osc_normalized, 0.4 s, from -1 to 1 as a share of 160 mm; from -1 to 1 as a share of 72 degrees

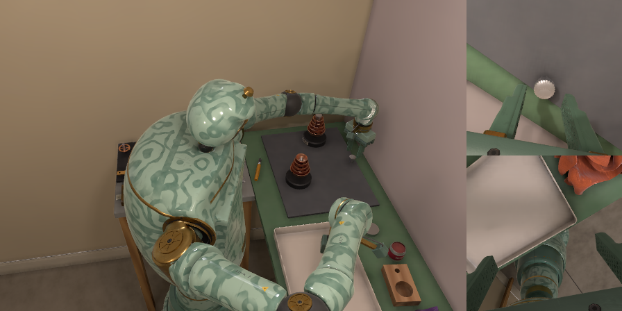R 395 -116 263, 0 0 -100, 0 -100 0, 110. L 501 548 71, -1 -1 -100, -71 70 0, 40. Base. Camera 247 -686 1168, -14 71 -69, 98 19 0

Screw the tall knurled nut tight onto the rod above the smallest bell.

[0.000, 0.000, 0.000, 0.000, 0.000, 0.000, -1.00, 0.004, -0.001, -0.110, 0.000, 0.000, 0.000, 0.27, 0.000, 0.000, 0.000]
